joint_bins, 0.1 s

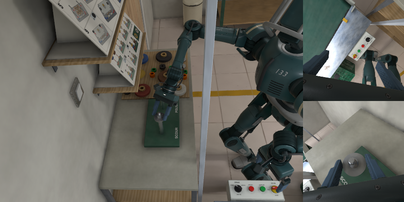R joints 100 37 -106 92 -102 39 29, 616 -88 968, 57 41 -72, 58 -82 -1, 53. L joints -15 108 24 120 110 -89 36, 349 360 1012, 0 0 -100, 0 -100 0, 110. Torso joints 347. Base. Camera 781 654 1906, -13 -66 -74, -94 31 -12

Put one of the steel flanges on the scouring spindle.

125 127 121 128 117 120 137 100 129 128 128 128 129 127 128 255 126 128 128 128
